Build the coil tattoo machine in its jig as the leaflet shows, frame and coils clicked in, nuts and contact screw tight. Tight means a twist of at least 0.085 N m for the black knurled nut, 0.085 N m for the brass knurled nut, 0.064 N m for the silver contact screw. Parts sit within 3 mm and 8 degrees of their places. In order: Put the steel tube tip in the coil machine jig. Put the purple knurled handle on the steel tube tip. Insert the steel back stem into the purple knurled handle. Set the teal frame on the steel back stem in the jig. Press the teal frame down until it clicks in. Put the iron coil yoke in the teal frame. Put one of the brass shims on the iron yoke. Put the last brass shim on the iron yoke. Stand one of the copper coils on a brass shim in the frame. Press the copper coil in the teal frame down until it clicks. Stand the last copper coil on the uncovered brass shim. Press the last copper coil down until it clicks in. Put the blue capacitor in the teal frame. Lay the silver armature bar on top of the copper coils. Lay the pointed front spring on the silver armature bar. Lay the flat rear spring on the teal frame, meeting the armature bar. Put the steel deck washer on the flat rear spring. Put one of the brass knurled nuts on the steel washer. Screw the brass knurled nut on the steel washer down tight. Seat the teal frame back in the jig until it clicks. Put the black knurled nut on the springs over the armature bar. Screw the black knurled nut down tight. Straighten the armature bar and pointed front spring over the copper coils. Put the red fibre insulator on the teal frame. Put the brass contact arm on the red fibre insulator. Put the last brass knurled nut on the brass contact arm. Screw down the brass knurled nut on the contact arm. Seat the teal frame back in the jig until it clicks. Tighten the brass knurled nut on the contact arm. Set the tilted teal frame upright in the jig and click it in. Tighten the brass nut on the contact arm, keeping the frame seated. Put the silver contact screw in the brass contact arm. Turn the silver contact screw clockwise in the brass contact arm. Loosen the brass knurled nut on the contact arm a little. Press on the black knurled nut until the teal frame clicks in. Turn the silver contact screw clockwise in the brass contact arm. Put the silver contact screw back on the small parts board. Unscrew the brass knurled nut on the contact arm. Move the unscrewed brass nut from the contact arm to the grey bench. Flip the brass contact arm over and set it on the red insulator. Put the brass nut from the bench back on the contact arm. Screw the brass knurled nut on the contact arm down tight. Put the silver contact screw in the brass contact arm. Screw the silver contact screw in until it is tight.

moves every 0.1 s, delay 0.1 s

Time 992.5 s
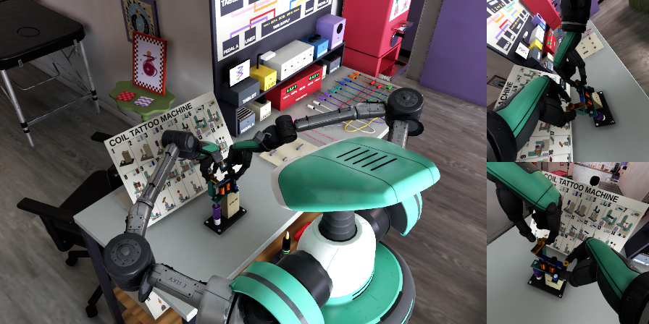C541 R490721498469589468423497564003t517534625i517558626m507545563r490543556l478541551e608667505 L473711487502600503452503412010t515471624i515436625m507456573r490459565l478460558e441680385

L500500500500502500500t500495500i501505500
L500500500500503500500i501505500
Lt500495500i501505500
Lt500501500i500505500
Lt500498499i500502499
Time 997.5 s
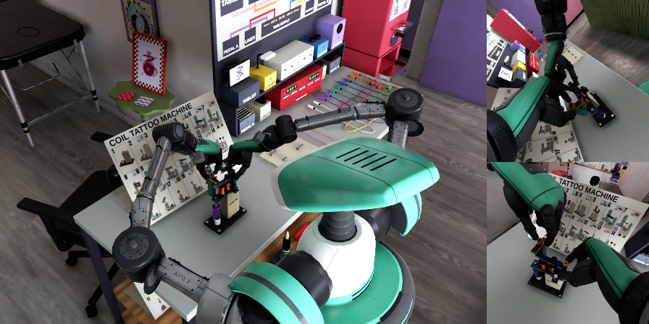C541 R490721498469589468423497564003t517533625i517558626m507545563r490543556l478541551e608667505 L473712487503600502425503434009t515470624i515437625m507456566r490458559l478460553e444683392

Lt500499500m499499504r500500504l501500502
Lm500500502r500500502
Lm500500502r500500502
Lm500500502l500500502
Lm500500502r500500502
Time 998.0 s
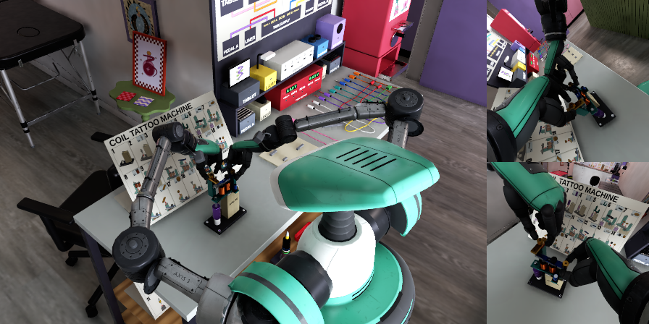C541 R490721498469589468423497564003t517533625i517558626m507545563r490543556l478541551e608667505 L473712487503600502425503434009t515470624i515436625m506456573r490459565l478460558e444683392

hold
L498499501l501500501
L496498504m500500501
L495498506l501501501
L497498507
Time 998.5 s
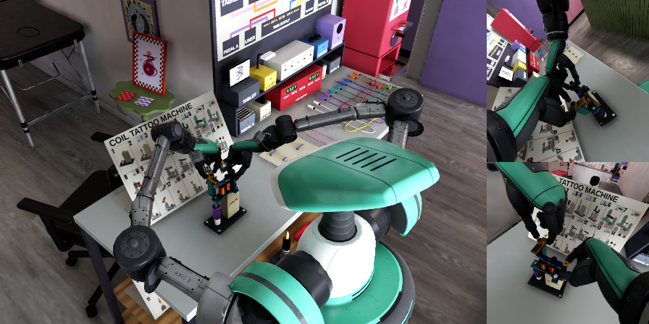C541 R490721498469589468423497564003t517533625i517558626m507545563r490543556l478541551e608667505 L472711488503600502425504434009t515470624i515436625m507456574r490459566l479460559e444683393

L501499507
L504499507
L507500505
L506499504
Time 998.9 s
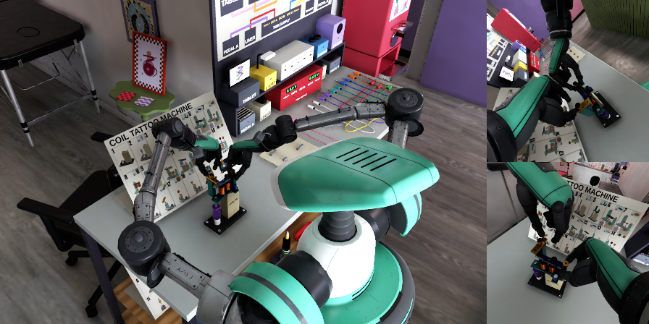C541 R490721498469589468423497564003t517533625i517558626m507545563r490543556l478541551e608667505 L473711492503600502425503434009t515470624i515436625m507456574r490459566l479461560e446682396

L504499502
hold
hold
L500500499
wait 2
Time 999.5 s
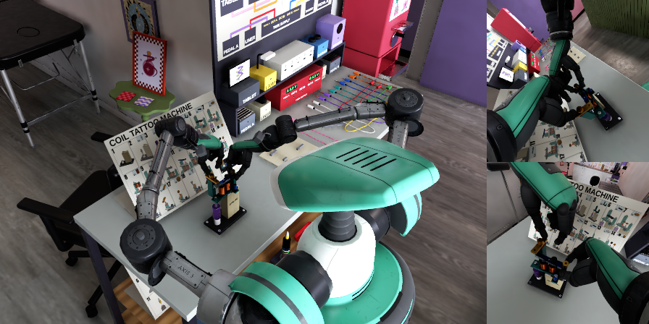C541 R490721498469589468423497564003t517533625i517558626m507545563r490543556l478541551e608667505 L474711492503600502425503434009t515470624i515436625m507456574r490459566l479461560e447682397

L501499498
L502499497
hold
hold
Lt500501500
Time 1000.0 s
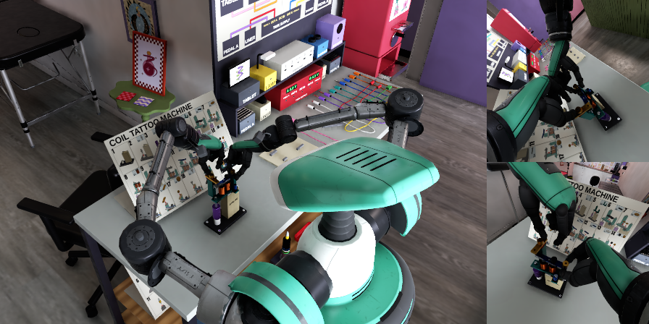C541 R490721498469589468423497564003t517533625i517558626m507545563r490543556l478541551e608667505 L474711492503600502425503434010t515471624i515436625m507456574r490459566l479461560e447682397

Lt501501500
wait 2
L501500498
Lt501500501
L501500498
hold
Lt502500500
hold
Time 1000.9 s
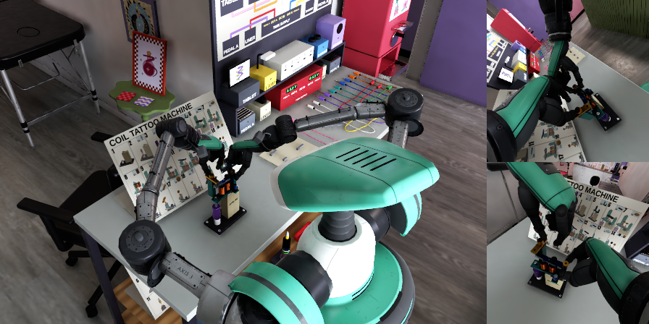C541 R490721498469589467423497564003t517533625i517558626m507545563r490543556l478541551e608667505 L475711492503600502425503434010t514471625i515436625m507456574r490459566l479461560e446682396

hold
Lt503500500
L501499498
hold
hold
Lt504500500
hold
hold
Lt505500500
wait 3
Lt505499500
hold
Lt506499500
hold
hold
L499500501
L497500503
hold
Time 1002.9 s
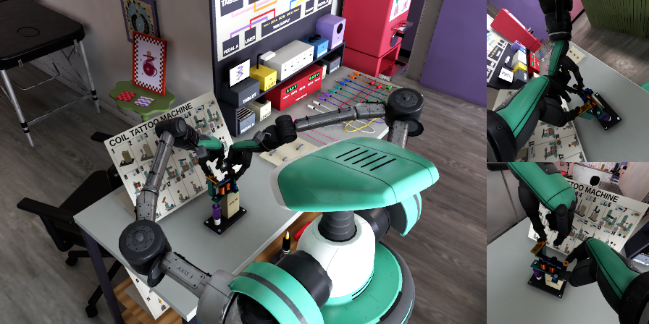C541 R490721498469589468423497564003t517533625i517558626m507545563r490543556l478541551e608667505 L474711492503600502425503434010t516470624i515436625m507456574r490459566l479461560e446682397

L499499501
Lt501499500
Lt500499500
Lt499500500
L499499500
L498499502t498500500
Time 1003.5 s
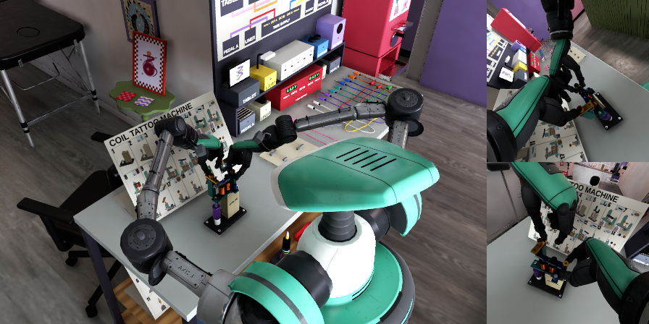C541 R490721498469589468423497564003t517533625i517558626m507545563r490543556l478541551e608667505 L474711493503600502425503434009t518470624i515436625m507456574r490459566l479461560e447682398

L496499501t497500500
L493500499
L491500495
L492500491
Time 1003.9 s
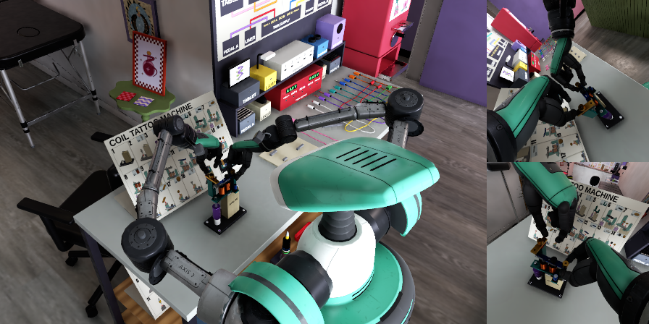C541 R490721498469589467423497564003t517533625i517558626m507545563r490543556l478541551e608667505 L472711493503600502425503434009t516470624i515436625m507456574r490459566l479461560e447682398

L495500492e495498491
L498500495
hold
L501499499
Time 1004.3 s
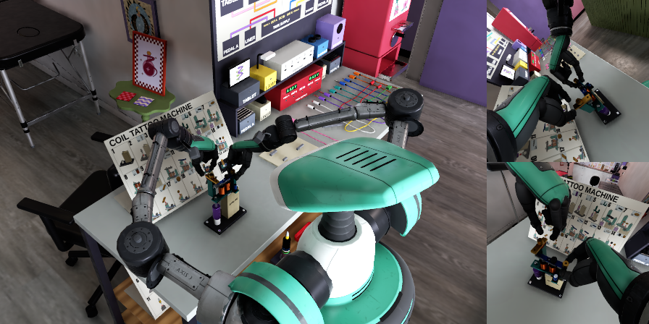C541 R490721498469589468423497564003t517534625i517558626m507545563r490543556l478541551e608667505 L470711491503600502425504434009t515470624i515436625m507456574r490459566l479461560e446682395

hold
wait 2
L504500495
L507500491
L508501489
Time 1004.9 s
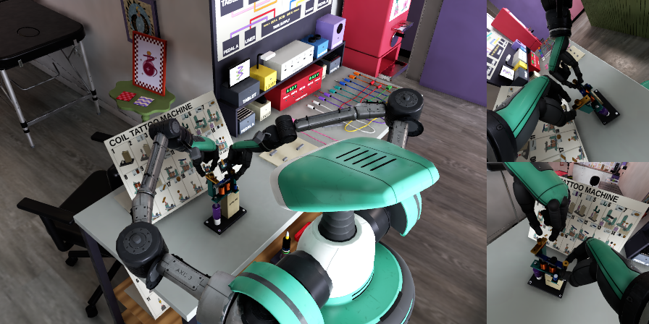C541 R490721498469589467423497564003t517533625i517558626m507545563r490543556l478541551e608667505 L471711490503600502425503434009t515470624i515436625m507456574r490459566l479461560e445682395

L507501490
L505501494
hold
hold
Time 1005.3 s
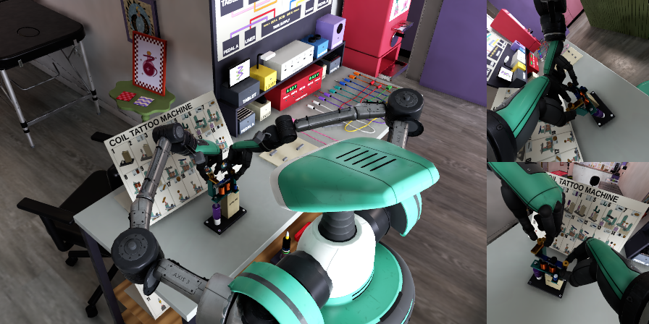C541 R490721498469589468423497564003t517534625i517558626m507545563r490543556l478541551e608667505 L473712487503600502425504434009t515470624i515436625m507456574r490459566l479461560e444683392

hold
Lt500495500i501505500
hold
Lt500495500i501505500
Lt500495500i500504500
Lt500496499i500504499r500500499
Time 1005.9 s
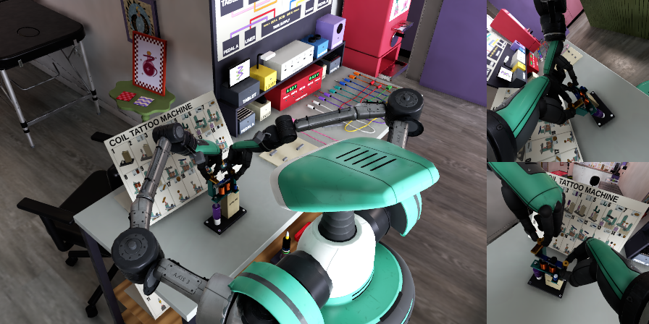C541 R490721498469589468423497564003t517534625i517558626m507545563r490543556l478541551e608667505 L473712487503600502425503434004t515466625i516440626m507456574r490459566l479461560e444683392

Lt501492497i501508497m500500497r500500497l500499498
Lt501489496i502512496l501500497
Li502511496m500500497r500500497
Lt501489496i502512496m500500497r500500497l501500497
Lm500500497r500500497
Lm500500497r500500497l500500498
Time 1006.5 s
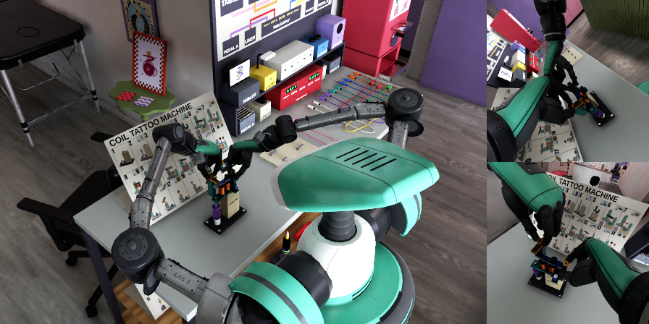C541 R490721498469589468423497564003t517534625i517558626m507545563r490543556l478541551e608667505 L473712487503600502425503434002t515465624i516441625m507456571r490460563l479461556e444683392

Lm500500497r500500497l500500498
hold
Lt502489497m500500497r500499497l500499498
hold
Lm500500497l500499498
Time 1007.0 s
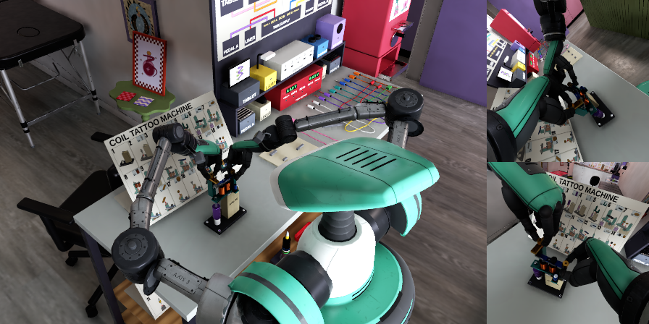C541 R490721498469589468423497564003t517534625i517558626m507545563r490543556l478541551e608667505 L473712487503600502425504434002t515465624i516441625m507456566r490460559l479460553e444683392

hold
Lm500499498r500499499l500499499
hold
hold
Lr499499499l500499500
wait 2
Lt501494498i501506498m500500501r500501501l500501501
Lt500504500i500496500m500500502r501501502l500501502
Lt500505500i500495500m500500503r501501503l501501502
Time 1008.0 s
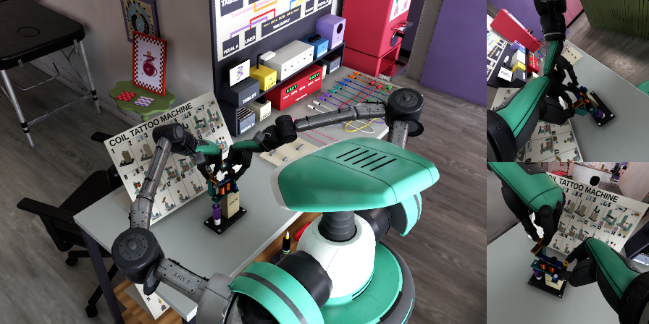C541 R490721498469589468423497564003t517534625i517558626m507545563r490543556l478541551e608667505 L473712487503600502425503434002t515465624i516441625m507455563r490458556l478458551e444683392

Ll501500502
Lt501502500i499498500m500500502r500500502l501500502
Lm500500502r500500502
Lt501499500i499501500
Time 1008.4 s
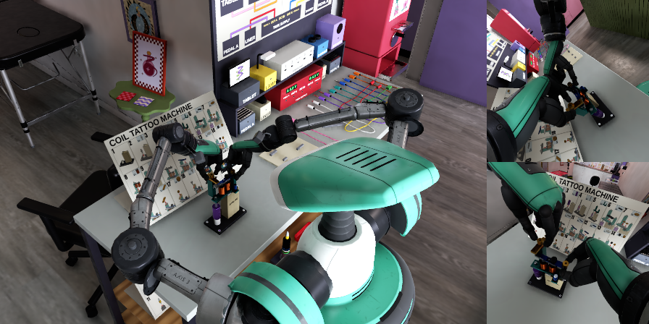C541 R490721498469589468423497564003t517534625i517558626m507545563r490543556l478541551e608667505 L473712487503600502425503434009t515470624i515436625m507455567r490459560l479459554e444683392

Lt501494499i501506499m500500502
Lt501488498i502513498r500500501l500501501
Lt501484496i503516496
Lt497487497i502514496
Lt498487496
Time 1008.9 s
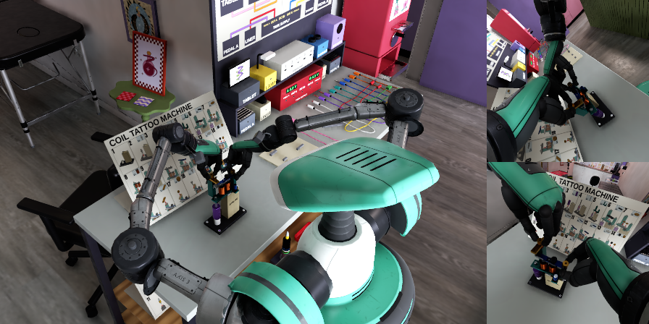C541 R490721498469589468423497564003t517534625i517558626m507545563r490543556l478541551e608667505 L473712487503600502425504434002t516465624i516441626m507455568r491459561l478460555e444683392

Lt498487496i502514495m500500501r500500501
Lt499486496i503514495
Lt500485496i504514495
Lt500485496
Lt500484496i502515495l500500501
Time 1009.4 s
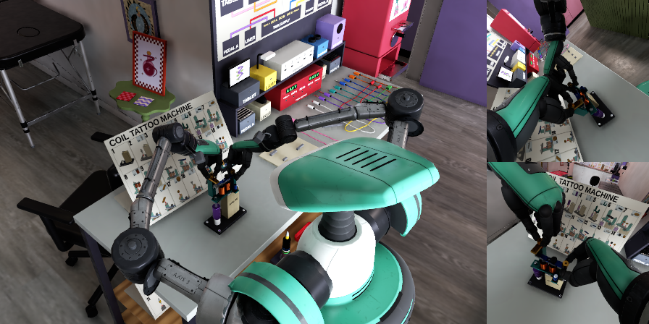C541 R490721498469589468423497564003t517534625i517558626m507545563r490543556l478541551e608667505 L473712487503600502425504434001t512464624i520442626m507455569r491459562l478460556e444683392

hold
Lt501484496i500515495
Lt494497499i503502500
Lt492499499i505499500
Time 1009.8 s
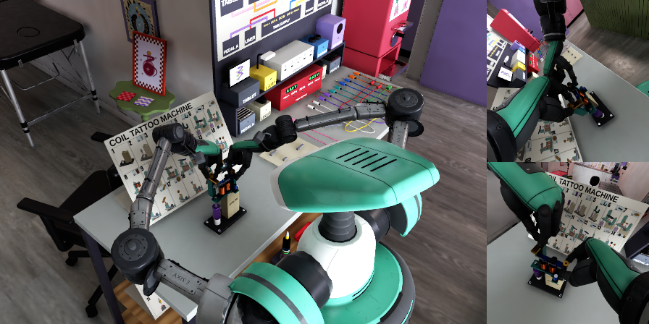C541 R490721498469589468423496564003t516534625i517559626m507545563r490543556l478541551e608667505 L473712486503600502425503434000t511463625i524444626m507455569r491459562l478460556e443683391

Lt492500499
L500499500t498503500i500496500
Lt505506500i494494500
Lt511507500i490494500
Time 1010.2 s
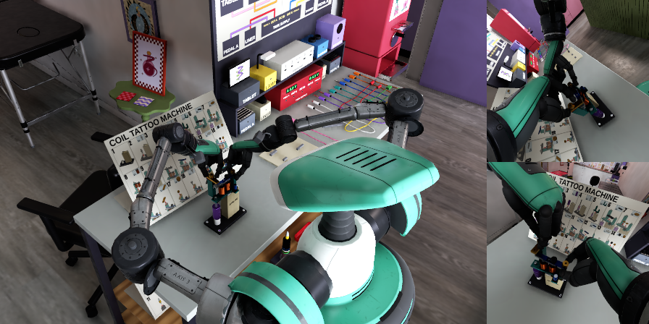C541 R490721498469589467423497564003t517534625i517559626m507545563r490543556l478541551e608667505 L473712487503600502425503434001t503464624i526442626m507455569r491459562l478460556e444683392

Lt511505500i490496500
Lt507499499i494502499
Lt504491498i499509498
Lt502485497i502515497
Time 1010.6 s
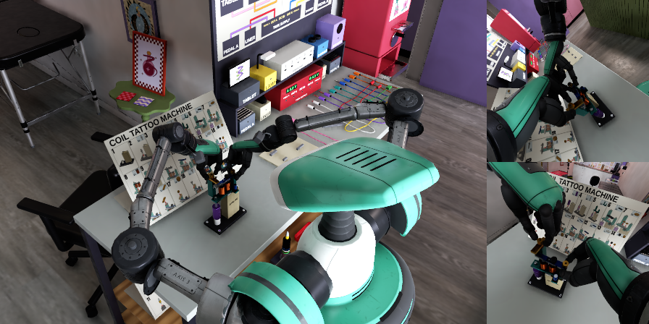C541 R490721498469589468423497564003t517534625i517559626m507545563r490543556l478541551e608667505 L473711487503600502425503434006t515468624i516439625m507455569r491459562l478460556e444683392

Lt498486497i502515496
hold
L500500499t499487496
Li503514495
Lt500486496
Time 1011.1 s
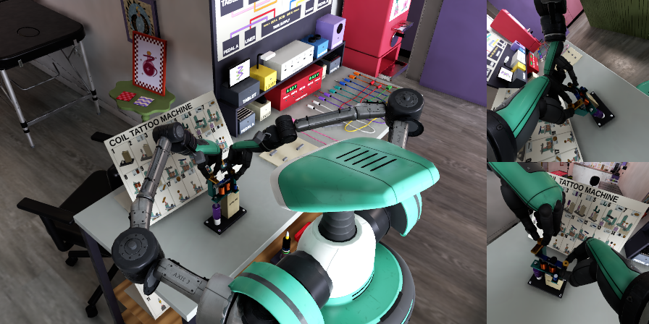C541 R490721498469589468423496564003t517534625i517559626m507545563r490543556l478541551e608667505 L474711487503600502425504434002t513465624i516441626m507455569r491459562l478460556e444683392

Li503514495
Lt500486496i503514495
Lt500486496
hold
Lt497500500i501501500
Lt496502500i502499500
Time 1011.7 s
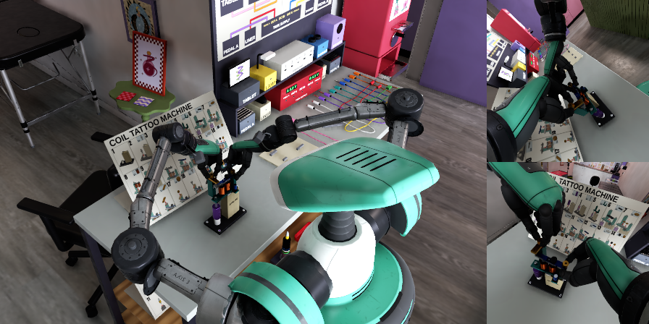C541 R490721498469589468423497564003t517534625i517559626m507545563r490543556l478541551e608667505 L473711487503600502425504434001t512464624i520442626m507455569r491459562l478460556e444683392

Lt496504499i503497499
Li501497499
Lt502503500i498497500
Lt506503500i495497500
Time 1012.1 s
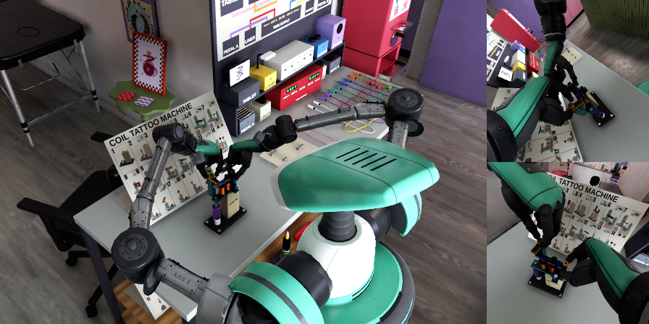C541 R490721498469589468423497564003t517534625i517559626m507545563r490543556l478541551e608667505 L473712487503600502425503434007t508468624i522438625m507455569r491459562l478460556e444683392

Lt507502500i493499500
Lt505499500i495501500
Lt503493499i499507499
Lt502487497i502513497
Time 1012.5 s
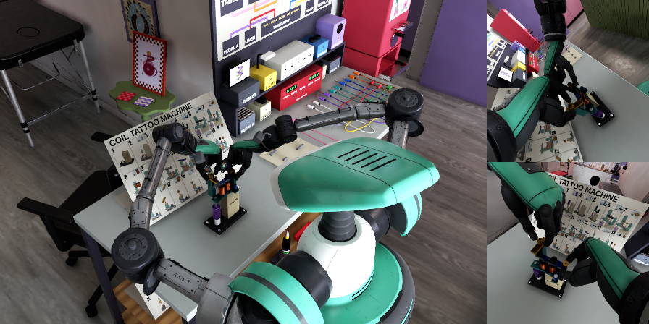C541 R490721498469589468423497564003t517534625i517559626m507545563r490543556l478541551e608667505 L473711487503600502425503434008t515469624i515437626m507455569r491459562l478460556e444683392

Lt501485496i502515496
Lt498487497i502514496
hold
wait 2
Lt500487496
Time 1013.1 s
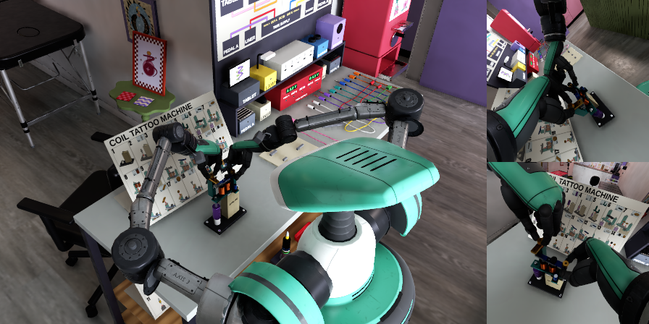C541 R490721498469589468423497564003t517534625i517559626m507545563r490543556l478541551e608667505 L473711487503600502425504434001t513464624i517441626m507455569r491459562l478460556e444683392

Li503514495
hold
Lt500487496
hold
Lt500502500i501499500
Lt499505500i501496500
Li501496500
Lt501503500i500497500
Lt502502500i498498500
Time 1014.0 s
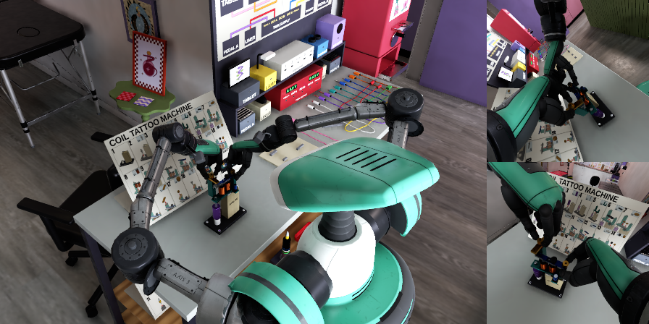C541 R490721498469589468423497564003t517534625i517559626m507545563r490543556l478541551e608667505 L473711487503600502425503434007t512468624i518438626m507455569r491459562l478460556e444683392

Lt503501500i497499500
Lt503499500i498501500
Lt502495499i499505499
Lt501489498i501511498
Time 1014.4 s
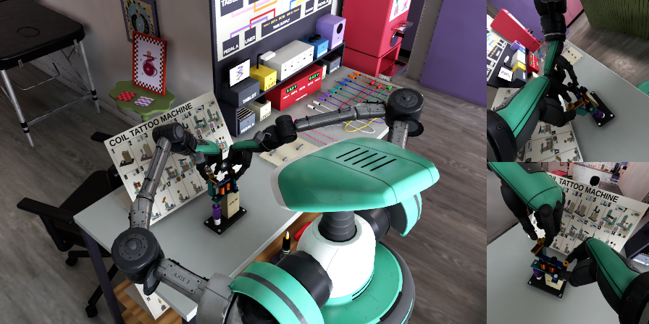C541 R490721498469589468423497564003t517534625i517559626m507545563r490543556l478541551e608667505 L473711487503600502425503434009t515470624i516436626m507455569r491459562l478460556e444683392

Lt501485496i502515496
Lt498487497i503515496
hold
hold
hold
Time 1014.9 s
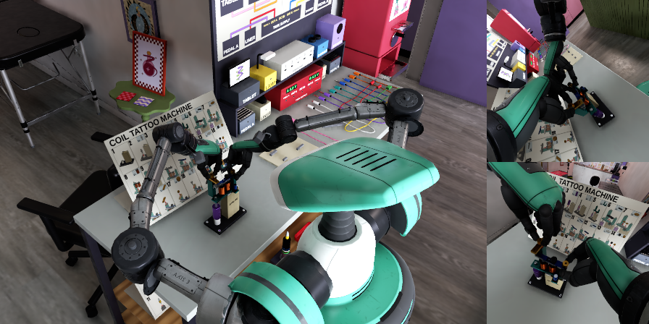C541 R490721498469589468423496564003t517534625i517559626m507545563r490543556l478541551e608667505 L474711487503600502425504434002t513465624i516442626m507455569r491459562l478460556e444683392

Li501513495
hold
Lt500487496
hold
hold
Lt503488496i501512496
Lt503495498i501505498
Lt502503500i500497500
Lt501505500i500495500
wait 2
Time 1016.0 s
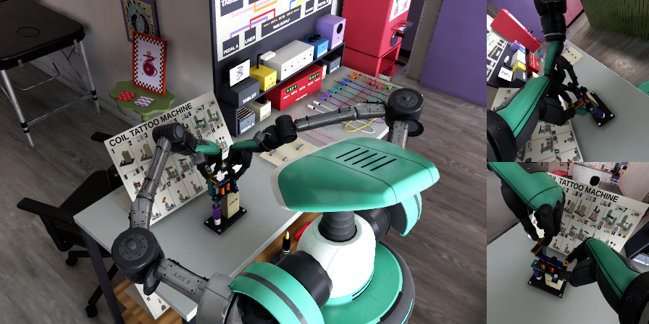C541 R490721498469589468423497564003t517534625i517559626m507545563r490543556l478541551e608667505 L473711487503600502425503434006t515467624i516439626m507455569r491459562l478460556e444683392

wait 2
Lm500500501
Lm499501504r500500502l500500501
Lr499500502l500500502
Lt500498500i500503500m499501503r499501503l501501503
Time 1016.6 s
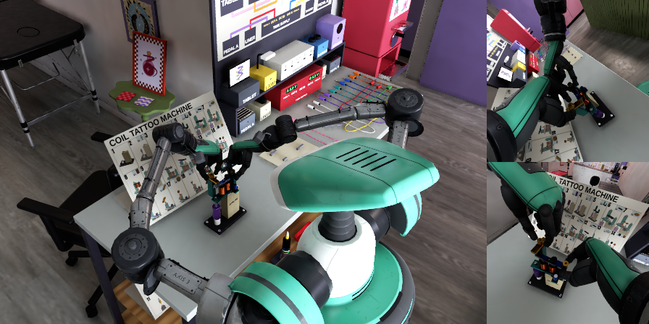C541 R490721498469589468423497564003t517534625i517559626m507545563r490543556l478541551e608667505 L473711487503600502425503434009t515470624i516436626m506455572r491459563l478460557e444683392

Lt500496500i500506500r500501502
Lt500496500i500506500
Lt500496500i500506500
Lt500496500i500501499
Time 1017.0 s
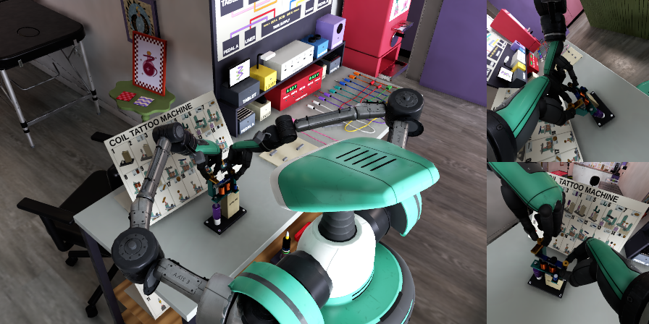C541 R490721498469589468423497564003t517534625i517559626m507545563r490543556l478541551e608667505 L473711487503600502425504434004t515467624i515440626m506456574r490460566l479461559e444683392

Lt500497499i501506498
Lt501493497i502510496m501500497r500500497l500500498
Lt501493497i502511496
Lt501492498i502511497m500500497r500500497l501500497
Li501510497m500500497r500500497l501499497
Lm500500497
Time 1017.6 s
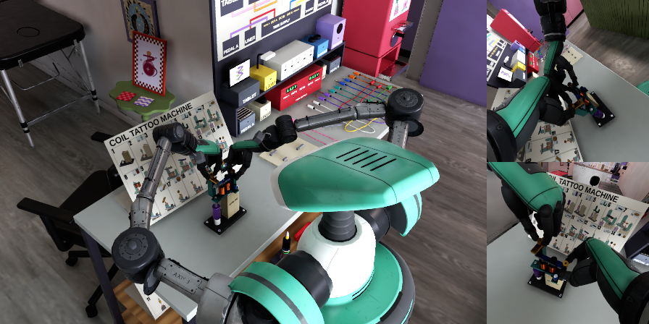C541 R490721498469589467423497564003t517534625i517559626m507545563r490543556l478541551e608667505 L474712487503600502425503434002t515466624i516442625m507456571r490460563l479461557e444683392

Lm500500497r500500497l500500498
Lm500500497r500500497l500500498
hold
Lm500500497r500499497l500499498
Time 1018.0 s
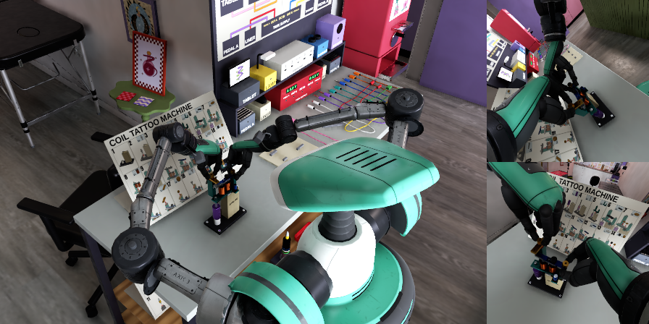C541 R490721498469589468423496564003t517534625i517559626m507545563r490543556l478541551e608667505 L474711487503600502425504434002t515466624i516442626m506456567r491460559l479460554e444683392

hold
Lm500500497r499499498l500499498
hold
Lt502483494i503518493m500500499r499499500l500499500
Lt504470486i506531484m500500501r500499501l500500501
Lt506460477i509541474
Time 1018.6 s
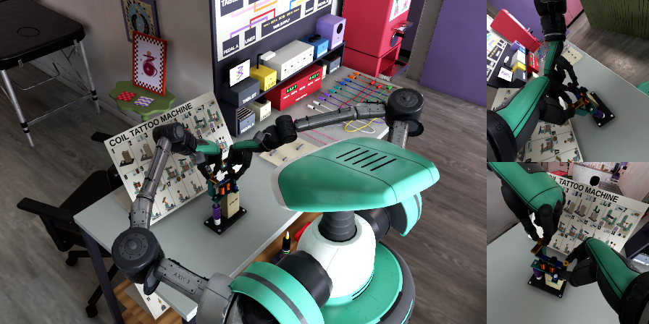C541 R490721498469589468423496564003t517534625i517559626m507545563r490543556l478541551e608667505 L474711487503600502425503434002t515465624i516442626m507456563r490459556l478459551e444683392

Lm500499500r500499500
Lt508461478i509541474r500499499l500499499
Lm500500499
Lt508462478
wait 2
L500499500500506500500
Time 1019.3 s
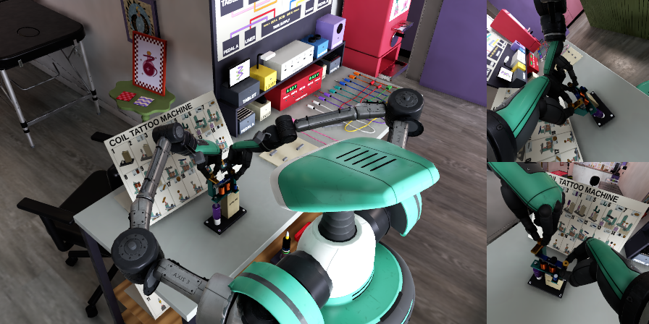C541 R490721498469589468423497564003t517534625i517559626m507545563r490543556l478541551e608667505 L473712487503600502425504434000t514463623i516442626m507455563r490457556l478458551e444683392

L500499500500511500500
L500499500500510500500
hold
hold
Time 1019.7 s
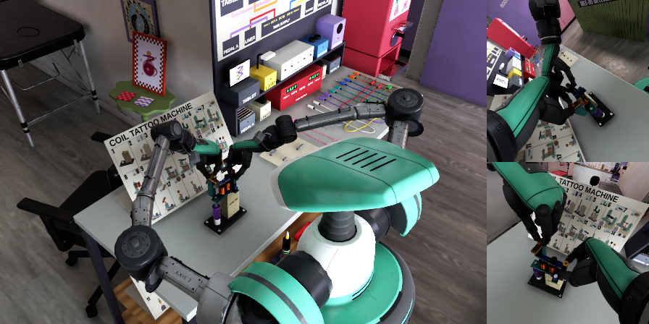C541 R490721498469589468423497564003t517534625i517558626m507545563r490543556l478541551e608667505 L473711487503600502418504443000t515463623i516442626m507455563r490457556l478458551e445684394

hold
L500499500500506500500
L500499500500511500500
L501500500500509500500
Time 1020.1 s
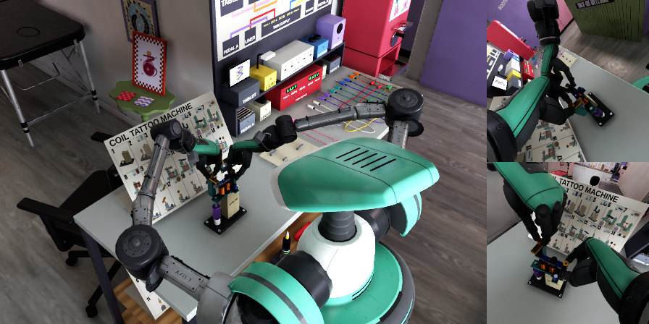C541 R490721498469589468423497564003t517534625i517559626m507545563r490543556l478541551e608667505 L473711487503600502416504445000t516463623i516442626m507455563r490457556l478458551e445684395

hold
L501499499
hold
hold
L500500500500507501500
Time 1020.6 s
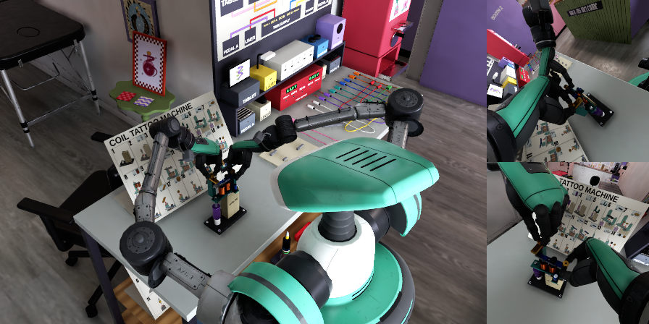C541 R490721498469589468423497564003t517534625i517558626m507545563r490543556l478541551e608667505 L473711487504600502412504452000t517463623i516442626m507455563r490457556l478458551e447684397

L500500500500512501500
L500499500500510500500
hold
Lt502462478r500500499
